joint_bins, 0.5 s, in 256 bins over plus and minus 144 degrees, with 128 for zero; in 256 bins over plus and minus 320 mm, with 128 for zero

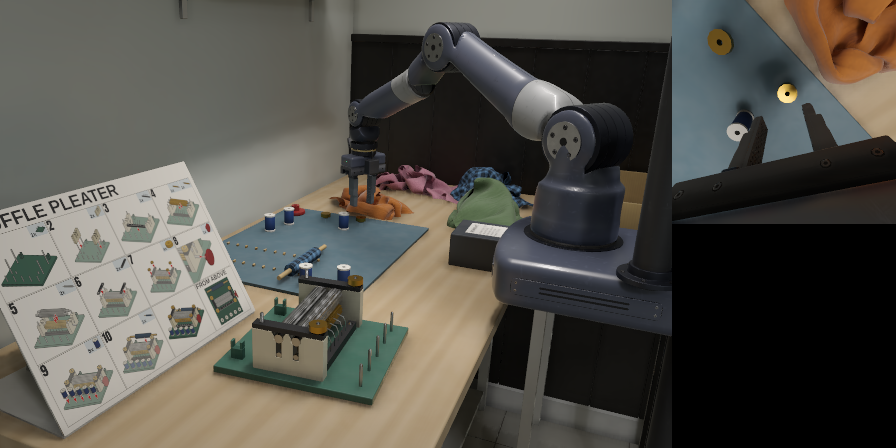R joints 32 73 42 0 65 -3, 596 -333 72, 0 1 -100, -48 -88 -1, 43. Torso joints 578. Base. Camera 5 1119 510, 40 -87 -31, -91 -42 2

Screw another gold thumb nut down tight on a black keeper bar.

129 132 123 128 129 126 101 128 128 128 128
